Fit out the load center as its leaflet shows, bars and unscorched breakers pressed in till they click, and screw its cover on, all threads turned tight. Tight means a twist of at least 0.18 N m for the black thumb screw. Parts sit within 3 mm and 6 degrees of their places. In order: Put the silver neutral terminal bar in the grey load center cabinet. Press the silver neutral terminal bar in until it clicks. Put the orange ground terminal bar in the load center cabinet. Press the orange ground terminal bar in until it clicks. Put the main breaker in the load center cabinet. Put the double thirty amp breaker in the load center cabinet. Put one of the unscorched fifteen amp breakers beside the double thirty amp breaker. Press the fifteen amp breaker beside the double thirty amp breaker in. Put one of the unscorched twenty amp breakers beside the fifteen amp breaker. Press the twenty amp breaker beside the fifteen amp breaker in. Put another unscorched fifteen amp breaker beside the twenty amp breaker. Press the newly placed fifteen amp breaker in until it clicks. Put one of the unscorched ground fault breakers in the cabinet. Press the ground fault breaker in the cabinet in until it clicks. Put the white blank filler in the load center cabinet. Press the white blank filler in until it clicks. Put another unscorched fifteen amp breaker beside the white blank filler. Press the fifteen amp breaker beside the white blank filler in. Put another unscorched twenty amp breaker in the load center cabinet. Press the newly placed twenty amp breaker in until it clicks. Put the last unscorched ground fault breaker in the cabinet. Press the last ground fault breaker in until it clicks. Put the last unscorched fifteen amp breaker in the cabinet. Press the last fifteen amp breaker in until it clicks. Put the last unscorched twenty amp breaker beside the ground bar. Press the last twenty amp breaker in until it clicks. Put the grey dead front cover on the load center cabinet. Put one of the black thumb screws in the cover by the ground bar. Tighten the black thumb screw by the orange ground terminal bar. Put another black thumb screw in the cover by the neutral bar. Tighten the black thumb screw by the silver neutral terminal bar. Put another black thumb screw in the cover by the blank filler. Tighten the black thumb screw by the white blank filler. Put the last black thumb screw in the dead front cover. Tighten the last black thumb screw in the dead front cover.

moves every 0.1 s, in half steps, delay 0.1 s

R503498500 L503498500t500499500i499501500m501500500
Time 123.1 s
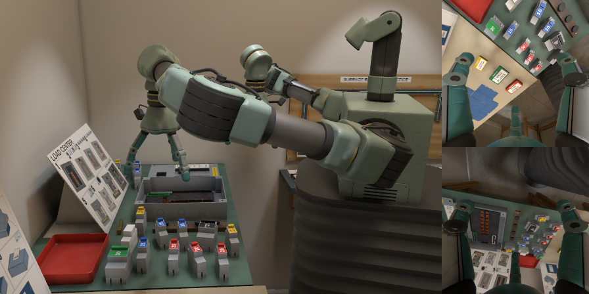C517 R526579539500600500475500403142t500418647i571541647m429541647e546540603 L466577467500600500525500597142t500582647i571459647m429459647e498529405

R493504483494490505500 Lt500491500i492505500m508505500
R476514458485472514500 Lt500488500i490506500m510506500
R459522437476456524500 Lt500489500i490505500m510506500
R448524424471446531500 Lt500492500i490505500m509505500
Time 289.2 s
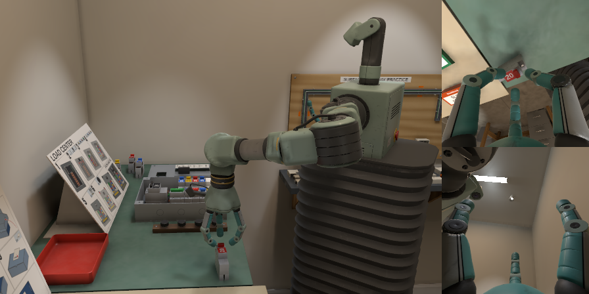C517 R609566632492401487448493585142t500418647i571541647m429541647e680643627 L502628474500600501484499599039t500527647i524486647m476486647e558551435

hold
L503512500498498499500
L501528498
L501536498
L503532500t500495500i496502500m504503500
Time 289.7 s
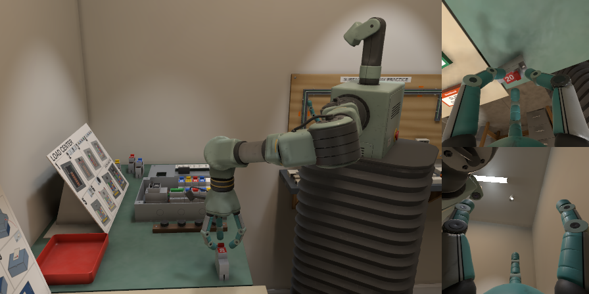C517 R610565632492401487448493585142t500418647i571541647m429541647e680643627 L502631474501600500484500599039t500527647i524486647m476486647e557552435

L503518500499500502500t500488500i489506500m511507500
Lt500496499i495503498m505503498
Lt500499500i498502500m503502500
Lt500495498i494504497m506503497
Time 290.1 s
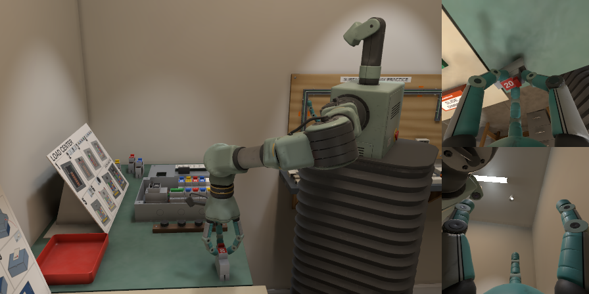C517 R609565632492401487448493585142t500418647i571541647m429541647e680643627 L502635474500600500483500599027t500521647i519489647m482489647e556552436

Lt500488496i486508494m514508494
Lt500484493i480511489m520511489
Lt500485493i480511489m520511489
L502494501i480511489
L502478501
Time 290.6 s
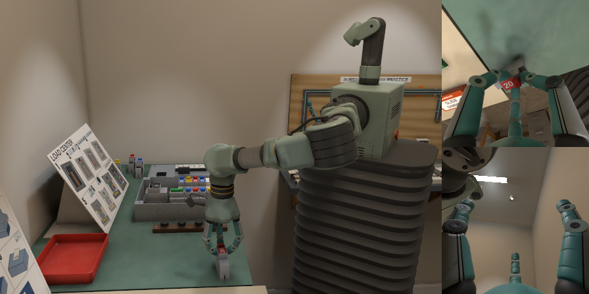C517 R609566632492401487448493585142t500418647i571541647m429541647e680643627 L502635474500600500483500599022t500518646i518490646m483491646e556552436

L502456501
L504422501e519492494
L504390501
L503360502
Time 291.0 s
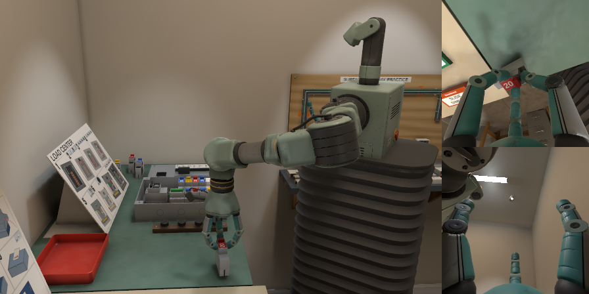C517 R609565632492401487448492585142t500418647i571541647m429541647e680642627 L502629474500600500483500599022t500518646i517491646m483491646e557551435

L498348510
L482364546
L465396588503502500500e418508530
L447438624506502499500e382534546
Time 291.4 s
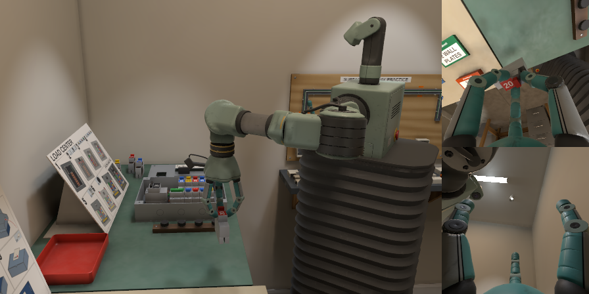C517 R610565632492401487448492585142t500418647i571541647m429541647e680642627 L501606475500600500483500599022t500518646i517491646m483491646e558547436

L439470643507504500500
L434488652507504500500
L435496655507504500500
L438496654509504501500e368562608
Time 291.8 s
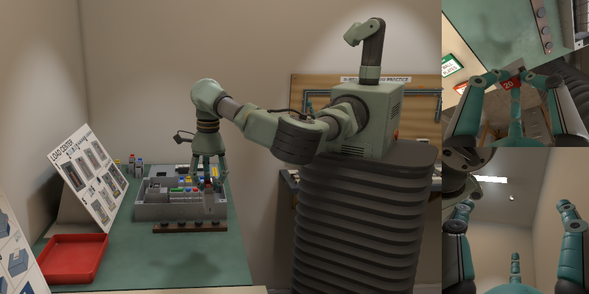C517 R609566632492401487448493585142t500418647i571541647m429541647e680643627 L489598501500600503486497599022t500518646i517491646m483491646e531557449

L438496654508504503500e380550618
L436496653508504503500e392536625
L436496653508504503500i480510489m520510489e402526632
L436498653509504501500e416514629
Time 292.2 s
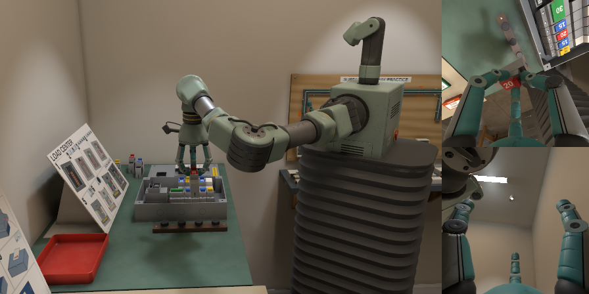C517 R609565632492401487448493585142t500418647i571541647m429541647e681642626 L478598527500600508488492599022t500518646i517491646m483491646e511564470

L436496653508504503500e427500632
L436494653508504503500e435496640
L436494653508504503500
L436498653508504503500
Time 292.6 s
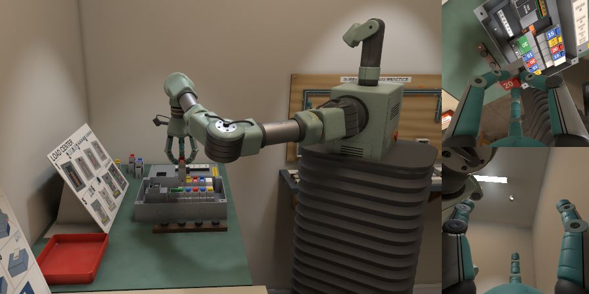C517 R609566632492401487448493585142t500418647i571541647m429541647e680643627 L468599550500599512490488599022t500518646i517490646m484491646e502565487

L438508647506504502500
L454540624e481510624
L470576594503502502500e492530587
L494608554e502560543
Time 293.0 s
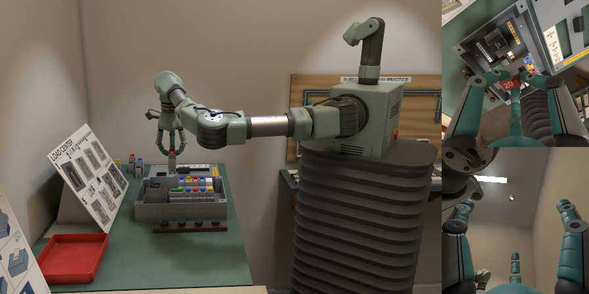C517 R609566632492401487448493585142t500418647i571541647m429541647e681642626 L456602577500599515492485599022t500518646i517490646m484491646e496565515

L507618525e509576511
L512604504i479509489
L511576498
L508542499
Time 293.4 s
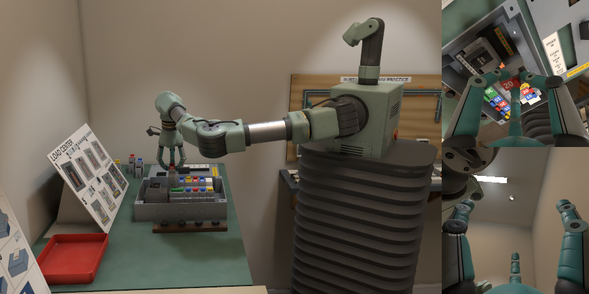C517 R610566632492401487448493585142t500418647i571541647m429541647e681643627 L456619582499599516493484598022t500518646i517490646m483491646e496574516

hold
hold
hold
hold
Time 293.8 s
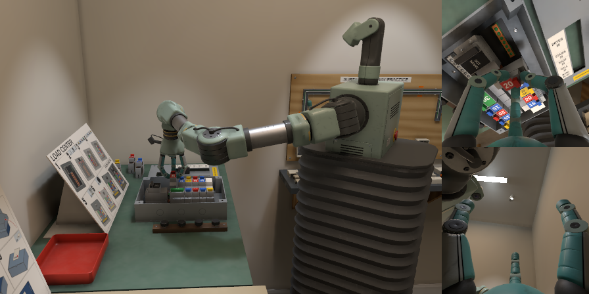C517 R610566632492401487448493585142t500418647i571541647m429541647e681642627 L457625582499599516493484598022t500518646i517490646m483491646e497578516

L507498497
L511500498497502500500
L510504500
L507510500
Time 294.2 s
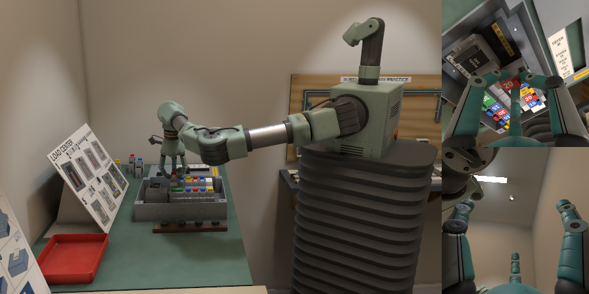C517 R609566632492401487448493585142t500418647i571541647m429541647e681643627 L458625582499599515493485599022t500518646i517490646m483491646e497578515

L504514501
L504514501m521509489
L503508500
hold
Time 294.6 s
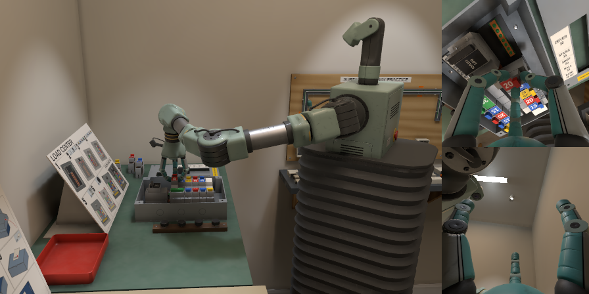C517 R609566632492401487448493585142t500418647i571541647m429541647e681643627 L458628582499599515494485599022t500518646i517490646m484490646e498579515

hold
Lt500490495i484507492m515507492
Lt500497499i494503498m505502498
Lt500501500i501500500m499500500
Lt500502500i501499500m498499500
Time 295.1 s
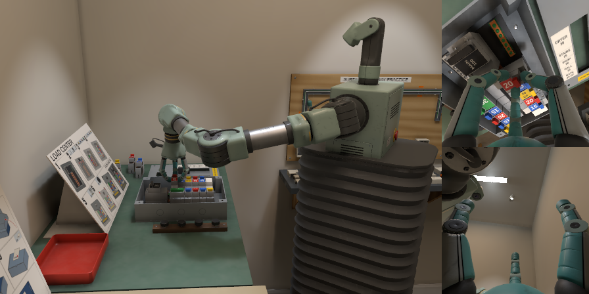C517 R610566632492401487448493585142t500418647i571541647m429541647e681643627 L458628582499599515494485599023t500519646i518490647m483490646e498579515

Lt500503499i502498499m497498500
Lt500503499i502498499m496497500
Lt500503500
Lm495497501
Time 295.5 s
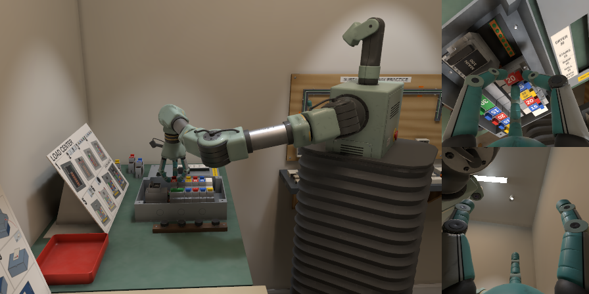C517 R609566632492401487448493585142t500418647i571541647m429541647e681643627 L458628582499599515494485599029t500523646i521488646m482489645e498579515

Lm495497502
L503496507490500500500
L501496513481500499500m495497502
L502492518474500499500
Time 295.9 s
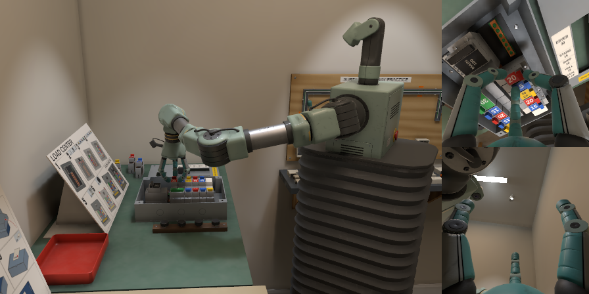C517 R610565632492401487448492585142t500418647i571541647m429541647e681643627 L458628583499599511494489599033t500524646i522488646m479487646e497578518

L497490518474500499500e494460567
L478492511m498500501e497462557
R503498500 L457496502494498501500t500501500m501501499e498476548
L459510496m502501499
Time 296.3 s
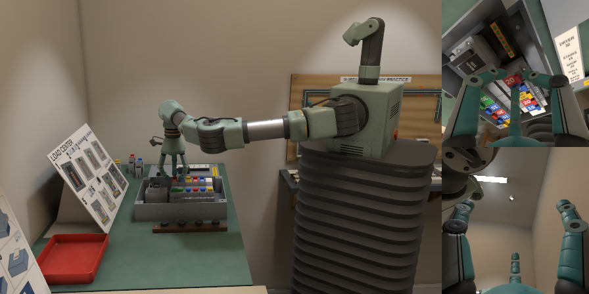C517 R610566632492401487448493585142t500418647i571541647m429541647e681642627 L456627585500600499493501600035t500524646i522488646m476486647e496573526

L478522497
L496530499
L501534498
L501532498m500500502
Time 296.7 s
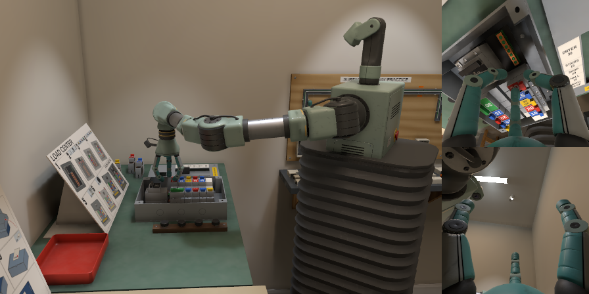C517 R610565632493401487448492585142t500418647i571541647m429541647e681642627 L452629585500600500493500600034t500525646i522488646m479487644e496572530

Lm499500504
hold
Lm499501505
Lm498501506
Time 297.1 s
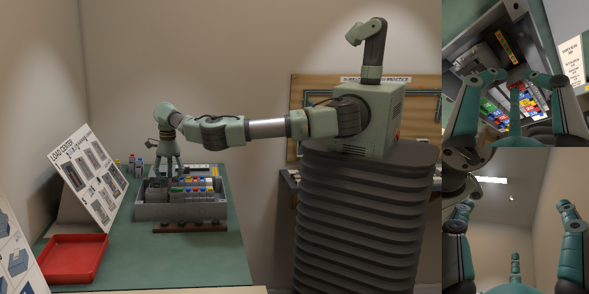C517 R610566632493401487448492585142t500418647i571541647m429541647e680643627 L453629585501600500492500600034t500525646i522488646m479486643e497573531

L497528498500500503500
L494520498
L492504497m498501505
L492486497
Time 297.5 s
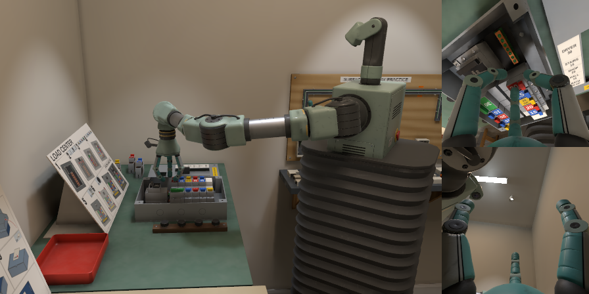C517 R610566632493401487448492585142t500418647i571541647m429541647e680643627 L453628585502600500493500600034t500525646i522488646m478487647e496572531

L495470497m498502504
L500454497
L504438498m502501498
L507444497t500501501m502500497
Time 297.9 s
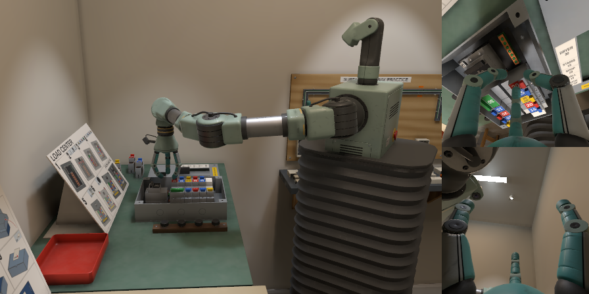C517 R609566632492401487448493585142t500418647i571541647m429541647e680643627 L451623585501600500492500600035t500525646i522488646m476488650e496568530

Lm502499497
L503484500
Lm500499499
hold
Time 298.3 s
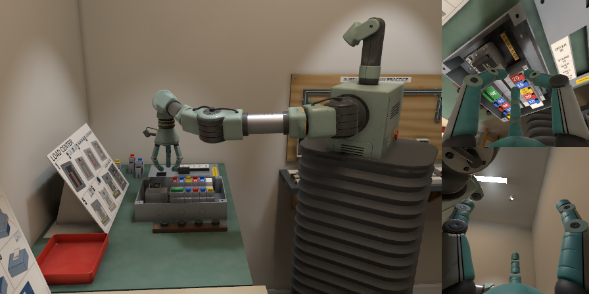C517 R610565632492401487448492585142t500418647i571541647m429541647e681643627 L452619584500600500493500600034t500526647i522488646m478488647e496566529

L503498500
B501500499
B508500490
B520499474
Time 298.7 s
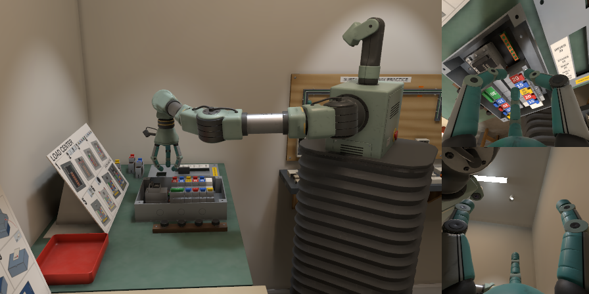C517 R610565632493401487449492586142t500418647i571541647m429541647e680643627 L452618586500600501493499600035t500526647i522487646m478487647e494566531

B530497461
B534497457
B529498464
B516499479
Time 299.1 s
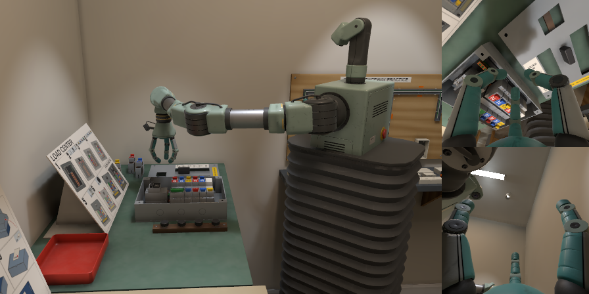C517 R607566642490401488458493591142t500418647i571541647m429541647e678643628 L445619613501600500504500600035t500526647i522487646m478487647e485566550

hold
hold
hold
hold
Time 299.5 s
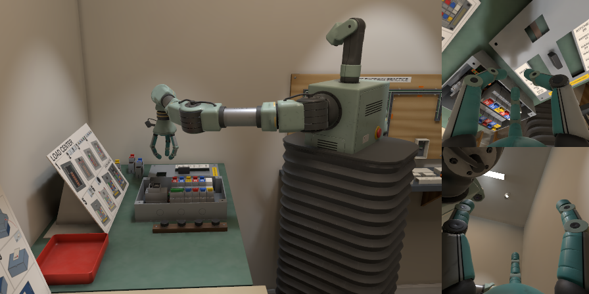C517 R609565642491401487460492591142t500418647i571541647m429541647e678642627 L446617616500600501506499600035t500526647i522487646m478487647e480565556

hold
hold
hold
hold
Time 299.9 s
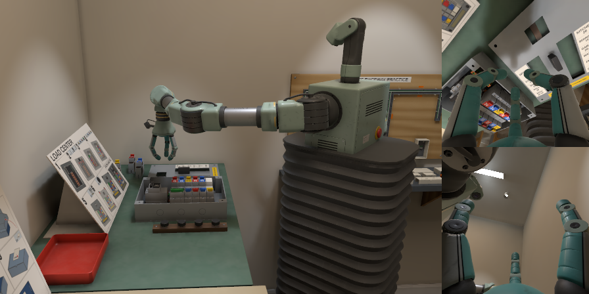C517 R607566644491401488460493592142t500418647i571541647m429541647e677643628 L444619618500600500506500600035t500526647i522487646m478487647e481566557

hold
hold
hold
hold
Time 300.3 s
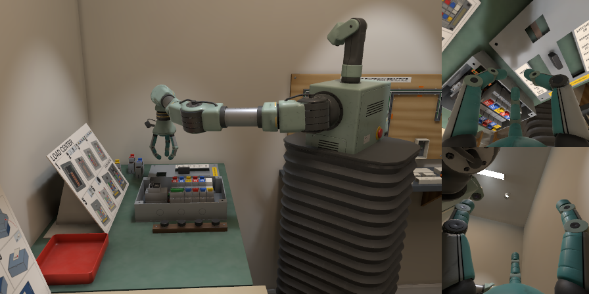C517 R608565643491401488460492592142t500418647i571541647m429541647e677643628 L445618617500600500506500600035t500526647i522487646m478487647e481566557

L513502516t500498499i499500500m501501499
L527504534500496500500t500495498i495503498m506503498
L550512565500492500500t500499500i499501500m501501500
L565524588500486500500t500497499i497502499m504502499
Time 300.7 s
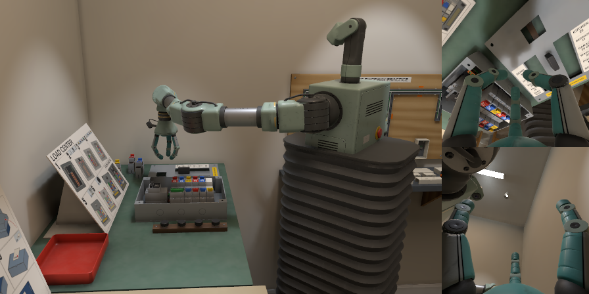C517 R608566643491401488460493592142t500418647i571541647m429541647e677643628 L447619621500600500505500600029t500523646i519489645m481489646e481566558

L572542602499482502500t500501501i502499501m498499501
L570558598499482502500
L553562571500486500500t500502501
L533556540500492500500
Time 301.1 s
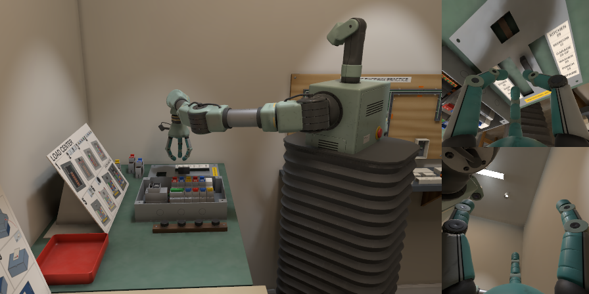C517 R608566644491401488460493592142t500418647i571541647m429541647e677643628 L459629639500600499495501600031t500524647i521488646m480488646e487572574

L514536515
hold
hold
hold
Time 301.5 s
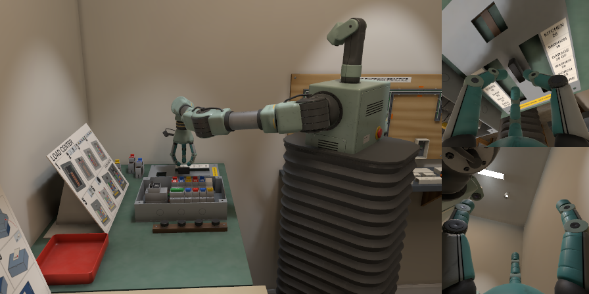C517 R608566643491401488460493592142t500418647i571541647m429541647e677643628 L461633641500600499493501600032t500524647i521488646m480488646e489575576

hold
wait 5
L501514496500498500500
L501530496502498501500
L501538496
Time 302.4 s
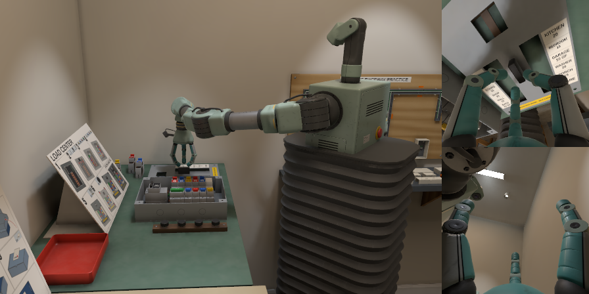C517 R608566643491401488460493592142t500418647i571541647m429541647e677642628 L461636641500600500492500600032t500524647i521488646m480488646e489576576

L502532497t500495500i497502500m503502500
L502518497i496502500m504502500
Lt500494500m504502500
Lt500499500i496502500m504503500
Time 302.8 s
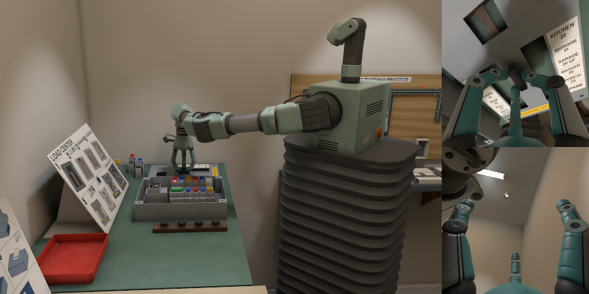C517 R608566643491401488460493592142t500418647i571541647m429541647e677643628 L461640640500600500492500600024t500520647i518490646m483490647e489579576

Li496502500m504503500
Lt500497499i500501500m501501500
Lt500486494i488508493m513508492
L501498498t500476487i477514484m524515483
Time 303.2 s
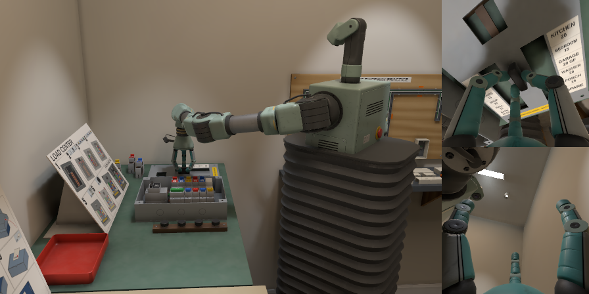C517 R608566643491401488460493592142t500418647i571541647m429541647e677642628 L461640640500600500492500600021t500520647i516491646m485491647e489579575

L501494498t500473484i474516480m526517479
L502478497i484515487m515516487
L502454497t500476487i488515490m512516489
L502414497i489516490m511516490
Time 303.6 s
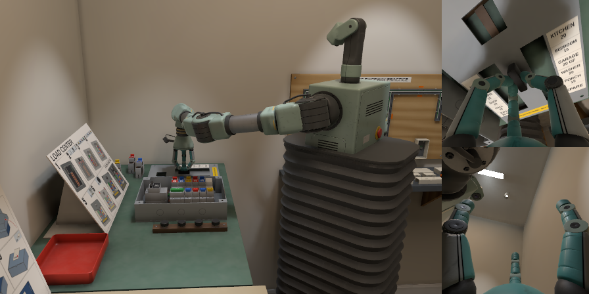C517 R608566643491401488460493592142t500418647i571541647m429541647e677643628 L461639640500600500492500600009t500518646i506492642m495492642e489578575

L502384490t500477487i490516490m510517490
L506376450i491516490m509517490
L510396402t500477488i493515492m507516492
L513434357t500478488i494515493m506516493
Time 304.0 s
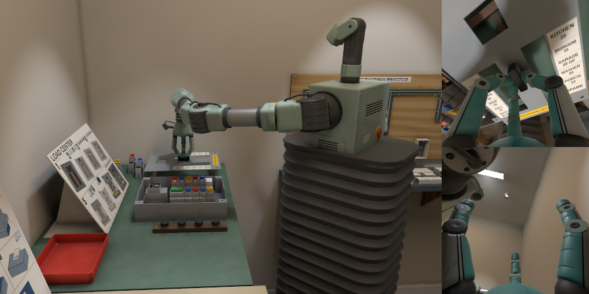C517 R608566644491401488460493592142t500418647i571541647m429541647e677642628 L461621634499600500492500600009t500518647i507493642m494492642e484568567

L514464334i495515493m505516493
L516486325i496515494m504515494
L517494323t500478488i497514494m502515494
L517496326i498514495m501515495
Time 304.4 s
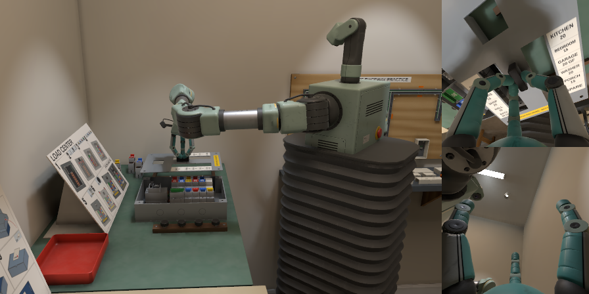C517 R607565643491401488460492591142t500418647i571541647m429541647e677642628 L463617609499600501492499600009t500519647i507493643m494493643e479567545

L518496329t500479488i499514495m500515495
L516498338i500514496m500515496
L515502354
L512512393t500477487i500514495m500515495
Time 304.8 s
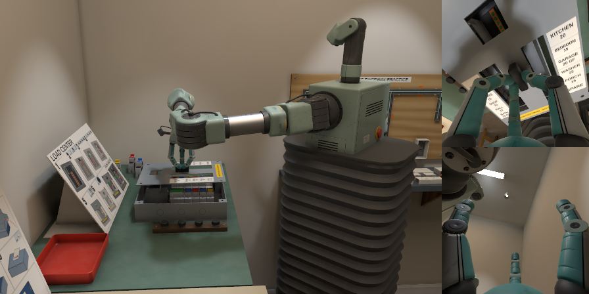C517 R607565643491401488460492592142t500418647i571541647m429541647e677642628 L465617581499600501492499600010t500520647i507493643m494493643e481567516

L509522435
L507518473t500476487i499515495m500516495
hold
Lt500475486i499516495
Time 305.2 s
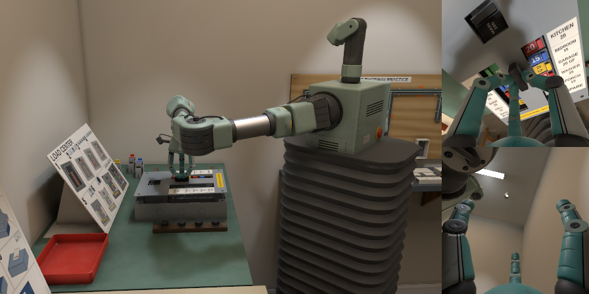C517 R607566643491401488460493592142t500418647i571541647m429541647e677643628 L466622570500600500492500600009t500520647i507494643m494493643e486567502

hold
hold
hold
hold
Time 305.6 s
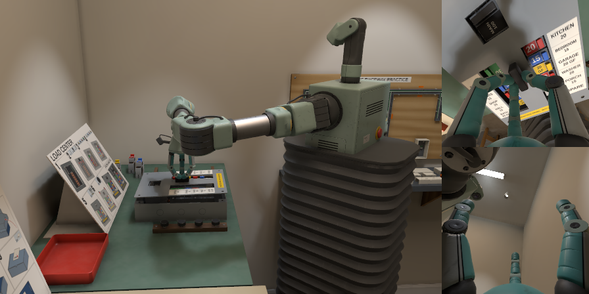C517 R607565643491401488460492592142t500418647i571541647m429541647e677643628 L466622570500600500492500600009t500520647i507494643m494494643e486567502

hold
L503492502i500515495
hold
Lm499515496
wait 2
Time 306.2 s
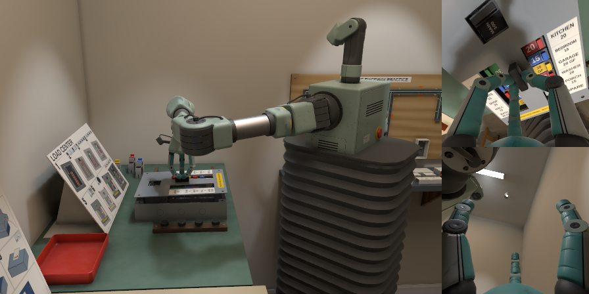C517 R607566643491401488460493592142t500418647i571541647m429541647e677643628 L466621570500600500492500600009t500520647i507494643m494494643e486567502

L504492501502500504500
L506494502505498506500
L504502501504498508500
L504512501
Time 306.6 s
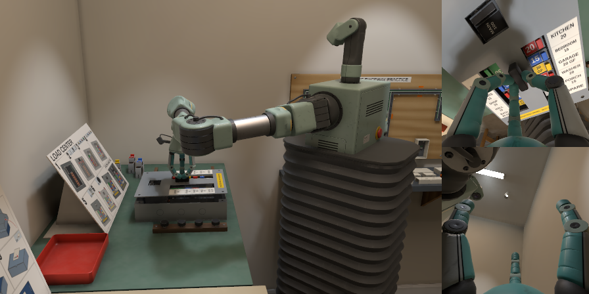C517 R607566643491401488460493592142t500418647i571541647m429541647e677643628 L466622570498600502492498600009t500520647i507494643m494493643e486568501

L503520500
L503522500
L502518501
L504514501
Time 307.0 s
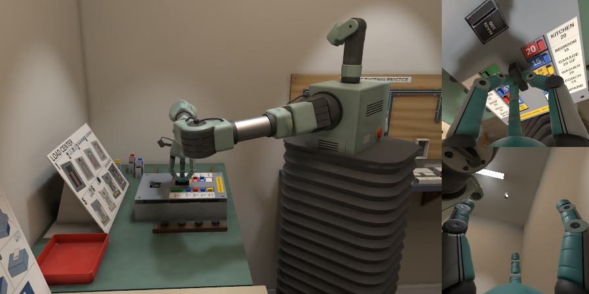C517 R607566643491401488460493592142t500418647i571541647m429541647e677643628 L466625570496600502491498600009t500520647i507494643m494493643e486569501

L504506501
hold
hold
L503498500t500481490i498507497m501508497
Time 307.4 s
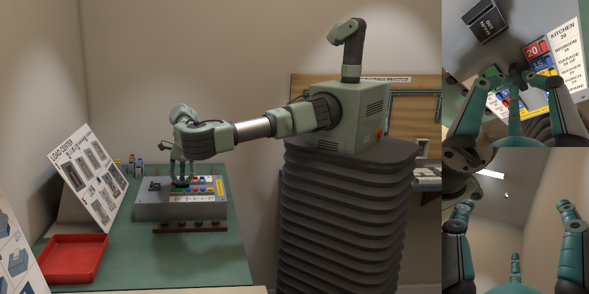C517 R608566643491401488460493592142t500418647i571541647m429541647e677643628 L466628570496600502491497600010t500520647i507493643m494493643e486570501

Lt500493497i500504499m500504499
Lt500501500i501500500m499500500
Lt500502500i502500500m498499500
Lt500503500i503499500m497499500
Lt500503499i504498500m496498500
Lt500503499i509497502m491497502
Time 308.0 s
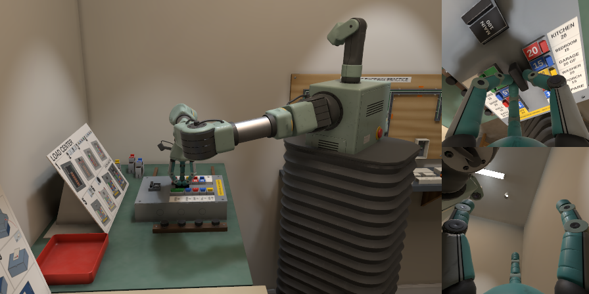C517 R607566643491401488460493592142t500418647i571541647m429541647e677643628 L466628570496600502491497600017t500524647i510492643m491491643e487570501

Lt500501500i509497503m490497503
L503494500t500502500i510496503m489496503
L503478500t500502500i507497502
L506458492500496500500m495498501
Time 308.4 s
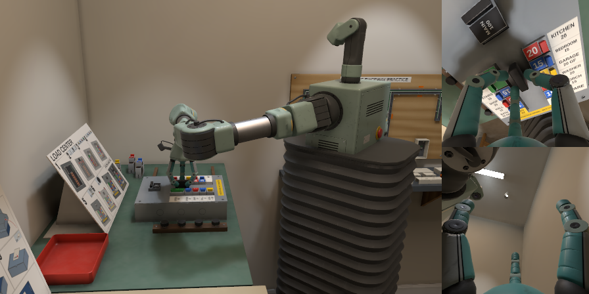C517 R607566643491401488460493592142t500418647i571541647m429541647e677643628 L466628570496600502491497600032t500526647i520488646m480488646e487570501

L520448458501472498500
L537450416500444497500
L553464373500410497500
L563482348499388494500i501500500
